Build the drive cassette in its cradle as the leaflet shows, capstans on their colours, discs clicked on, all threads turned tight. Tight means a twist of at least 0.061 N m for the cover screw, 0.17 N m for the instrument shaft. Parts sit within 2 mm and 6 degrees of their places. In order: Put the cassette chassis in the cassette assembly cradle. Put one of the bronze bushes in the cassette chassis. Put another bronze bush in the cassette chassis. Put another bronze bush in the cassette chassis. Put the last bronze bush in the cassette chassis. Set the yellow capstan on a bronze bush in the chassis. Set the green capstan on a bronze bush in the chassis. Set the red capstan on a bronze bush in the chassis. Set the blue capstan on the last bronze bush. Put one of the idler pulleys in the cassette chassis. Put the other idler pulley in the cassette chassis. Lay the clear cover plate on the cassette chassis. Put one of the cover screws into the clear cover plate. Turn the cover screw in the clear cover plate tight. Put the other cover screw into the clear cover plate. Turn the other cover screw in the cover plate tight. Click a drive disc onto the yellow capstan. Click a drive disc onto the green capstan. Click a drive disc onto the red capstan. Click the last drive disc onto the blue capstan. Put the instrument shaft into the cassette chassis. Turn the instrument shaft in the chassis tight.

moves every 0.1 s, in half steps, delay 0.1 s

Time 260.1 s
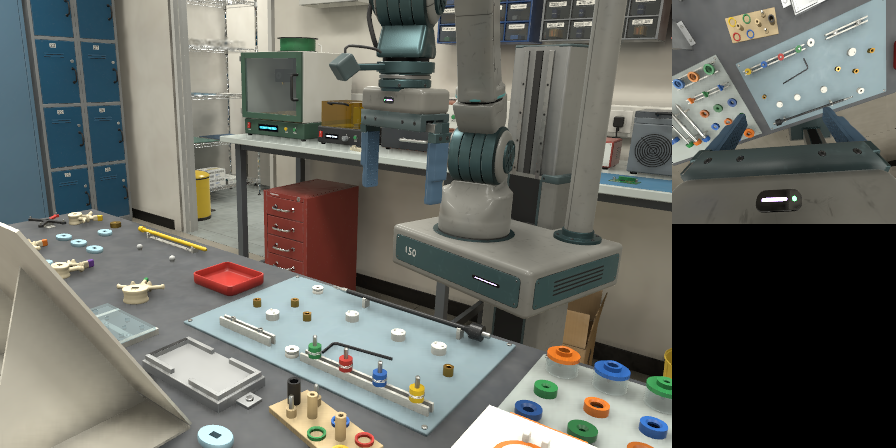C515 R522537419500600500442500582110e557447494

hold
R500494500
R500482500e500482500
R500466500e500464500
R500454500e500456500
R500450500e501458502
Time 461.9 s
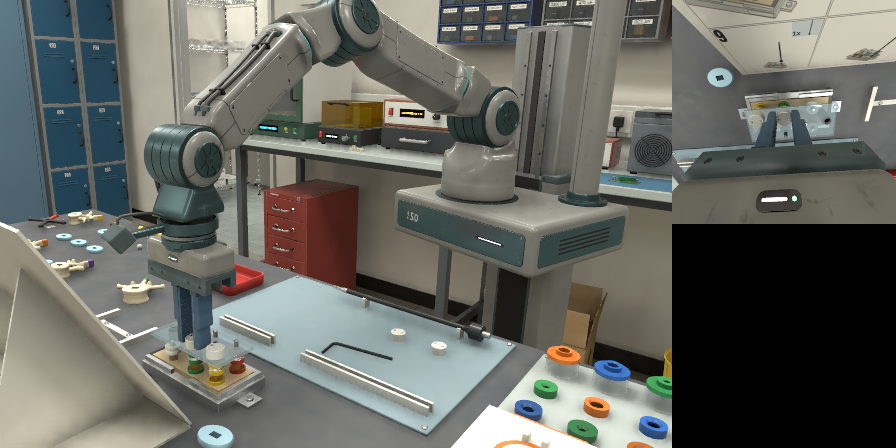C515 R458583403500600500421500562021e503483467

R500498500500500500515
hold
hold
hold
R500498500
R503480501
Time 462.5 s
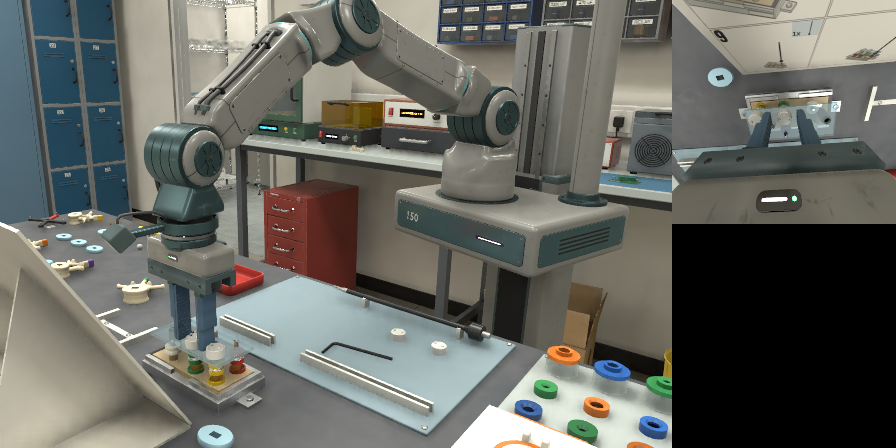C515 R458582403500600500421500562036e503483467

R512462505
R544468521
R576486537
R595502545
R597512546500498500500
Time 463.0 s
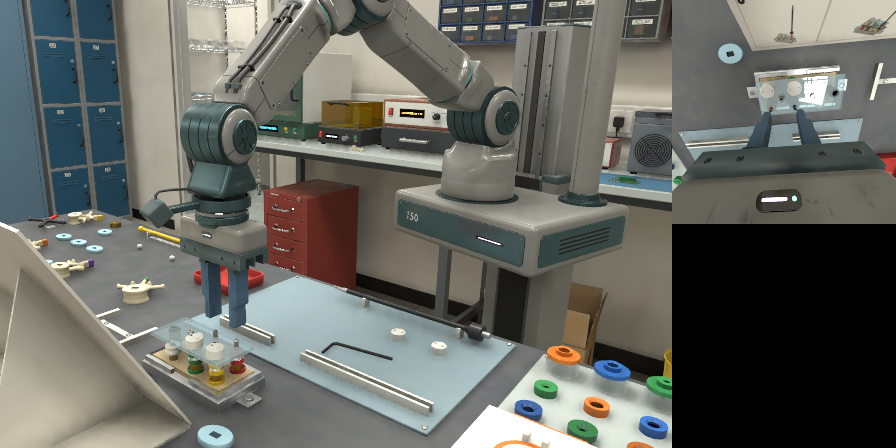C515 R470577408499600500421500562036e507471471

R599518545
R600516547502498499500
R598516548
R598516548e534464508
R599518545499498498500e537468504
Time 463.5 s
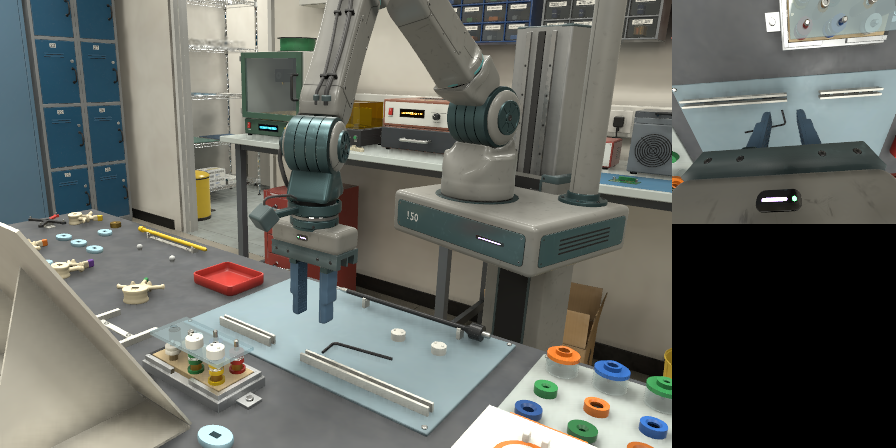C515 R497581421499600500420499560036e518456474

R599516545e543470494
R596516544502498499500e545474491
R588518542
R566520532
R540518519
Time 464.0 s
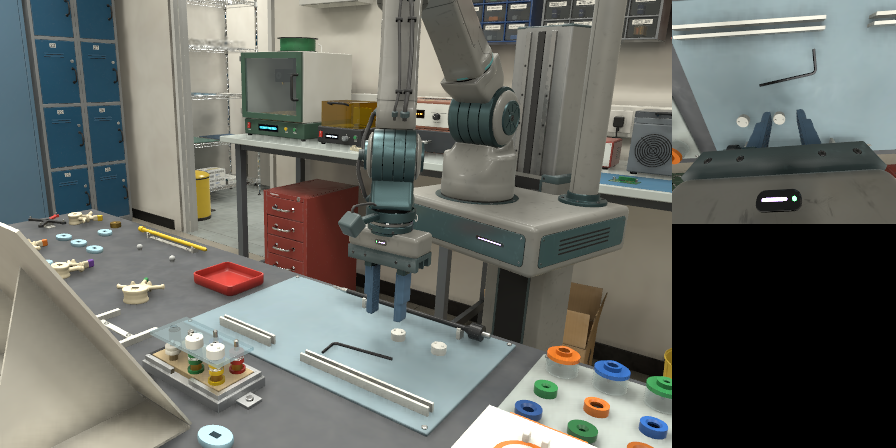C515 R523586433500600500419500559036e530449472

R518512508
hold
hold
hold
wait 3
R501516502
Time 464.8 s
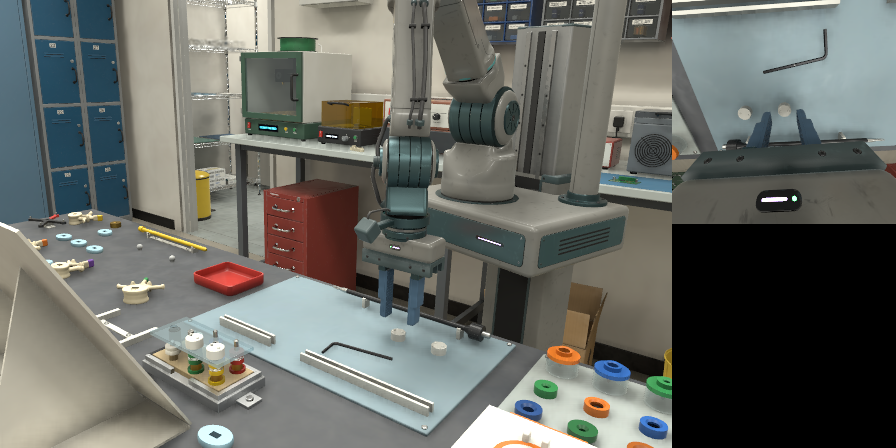C515 R527588435500600500419500559036e533449470

R499530503
R498534501
R498530501
R501518502
hold
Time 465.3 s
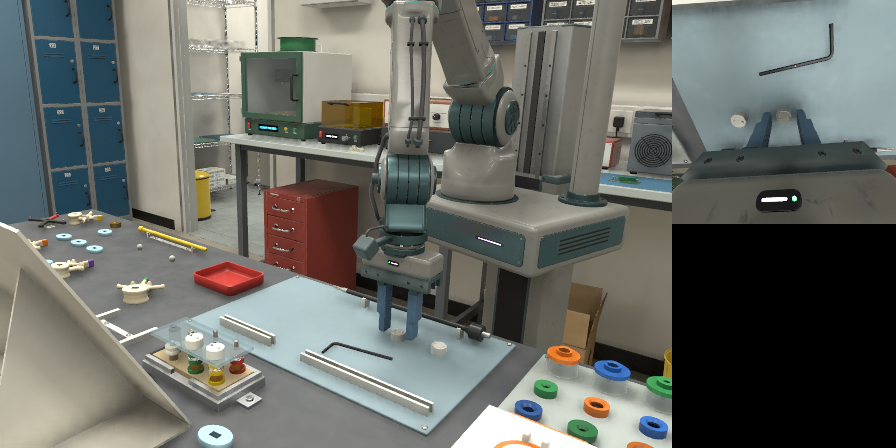C515 R526595435500600500419500559036e532453465

hold
hold
hold
R500500500500500500464
hold
hold
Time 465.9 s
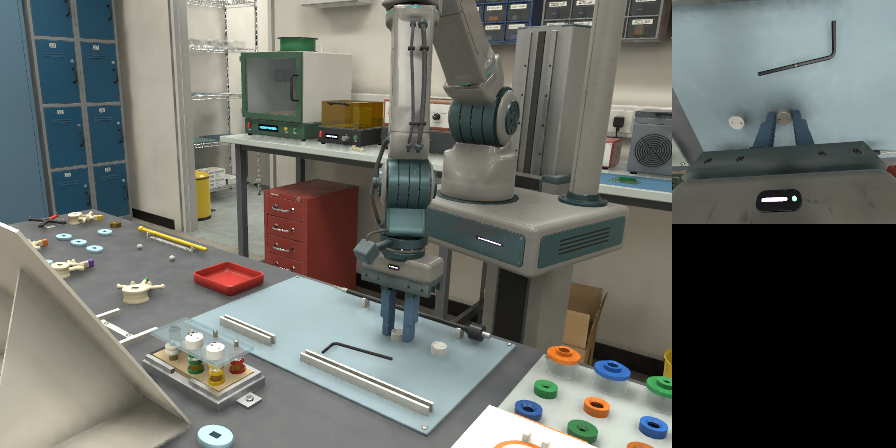C515 R526595435500600500419500559021e532454464

hold
R500488500
R500472500
R486458492
R463452479
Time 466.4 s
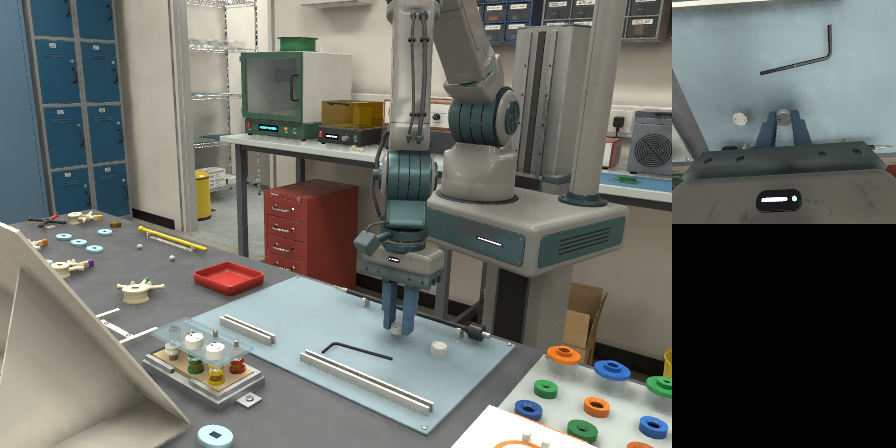C515 R526591435500600500419500559021e532452467

R437458466500502500500
R423474456
R417484450
R414486450500502500500
R413486452
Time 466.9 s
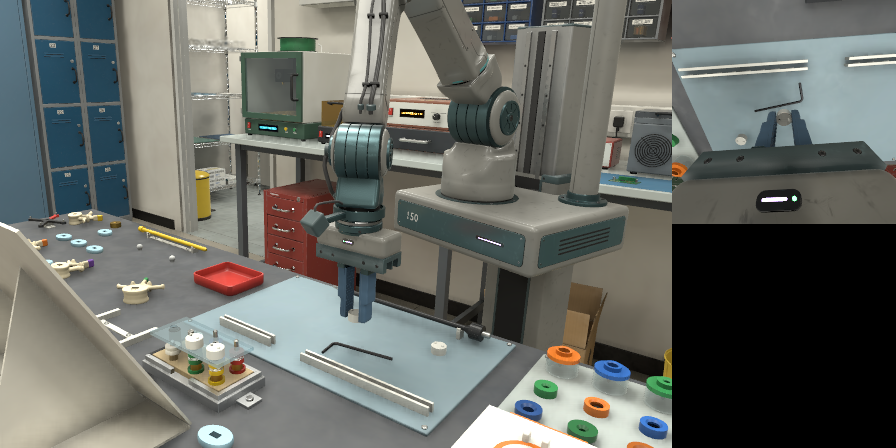C515 R507583424500600500420500560021e524452473

R415486451
R417488450e460540495
R415488451498502501500
R416488453
R422488455500502500500
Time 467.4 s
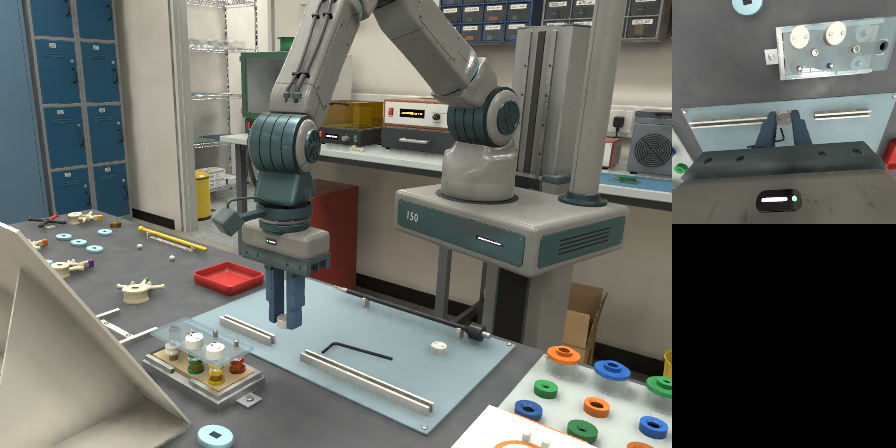C515 R484579411500600500421500561021e514462472

R437494462
R458504475
R480508488
R494504497
hold
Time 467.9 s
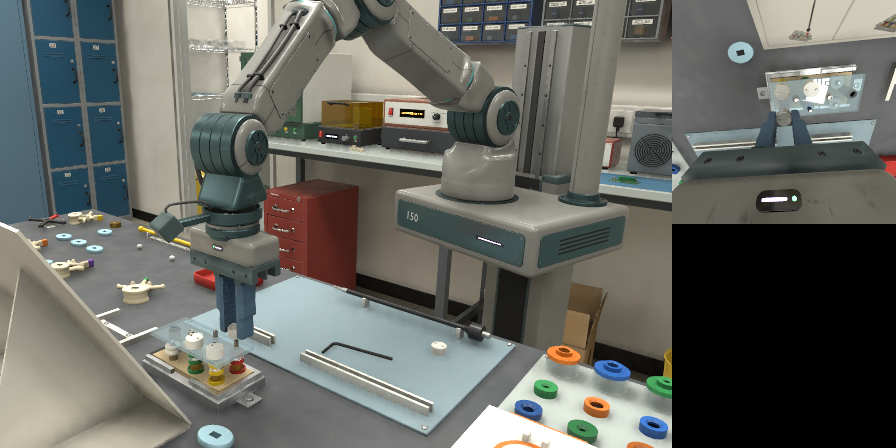C515 R472579403500600500421500562021e508473468

R500500500
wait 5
R500502500
R501506502
R499508503
R498508501
